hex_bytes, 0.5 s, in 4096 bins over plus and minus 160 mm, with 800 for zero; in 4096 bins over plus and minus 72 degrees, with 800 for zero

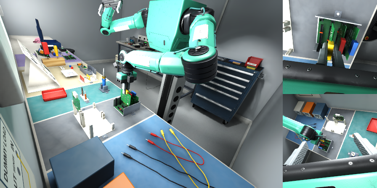R -197 -28 890, -6 64 -76, -94 23 27, 110. L -48 373 665, 0 100 -1, 74 1 67, 11. Camera 505, 6 49 87, 99 -13 0

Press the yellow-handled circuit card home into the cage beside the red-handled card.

8008008008008008000007F57FC9AE800800800FFF
